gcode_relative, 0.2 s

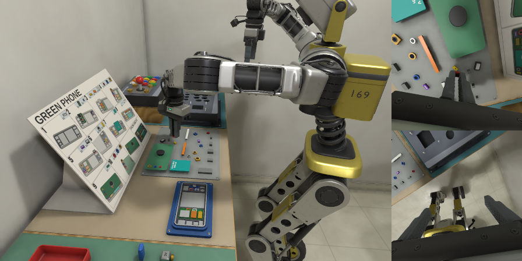R 299 -166 271, 0 0 -100, 0 -100 0, 110. L 490 155 42, 0 0 -100, 97 -25 0, 9. Base. Camera 118 894 496, 32 -82 -47, -93 -37 2

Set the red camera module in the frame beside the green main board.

T2 G91 G1 X-23.3 Y34.4 Z1.4 A0.0 B-0.1 C-6.3 S0.0
